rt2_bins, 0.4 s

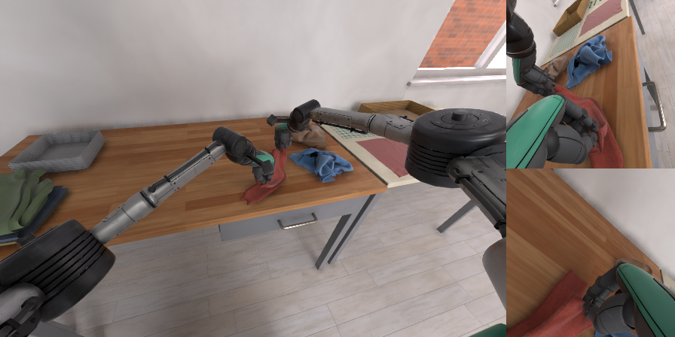R 725 -294 884, 0 -1 -100, 100 4 0, 0, tips 16 48 121, 20 59 126, 5 54 124, -13 51 122, -28 52 109. L 558 -171 881, 4 -3 -100, -50 86 -5, 0, tips 16 -50 120, 23 -58 127, 4 -51 123, -13 -49 122, -28 -51 109. Base. Head -14 32. Camera 150 -22 1290, 74 -21 -64, -24 -97 4

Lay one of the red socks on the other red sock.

0 141 123 128 127 125 121 255 128 128 128 128 128 128 128 128 128 128 128 128 128 128 128 141 125 127 128 128 128 255 128 128 128 128 128 128 128 128 128 128 128 128 128 128 128 128 128 128 128 128
